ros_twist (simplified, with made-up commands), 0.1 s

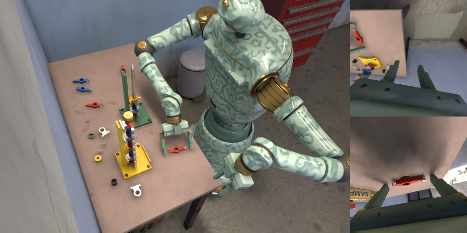R 421 143 18, 12 66 -74, -99 17 0, 108. L 403 403 179, 41 -8 -91, 21 98 1, 48. Base. Camera 759 621 1018, -32 -51 -80, -90 44 8

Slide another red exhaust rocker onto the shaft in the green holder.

right_twist: {linear: {x: 0.000, y: 0.000, z: 0.000}, angular: {x: 0.00, y: 0.00, z: 0.00}}
right_gripper: {position: 0.108}
left_twist: {linear: {x: 0.000, y: 0.000, z: 0.000}, angular: {x: 0.00, y: 0.00, z: 0.00}}
left_gripper: {position: 0.048}
cmd_vel: {linear: {x: 0.000, y: 0.000}, angular: {z: 0.00}}
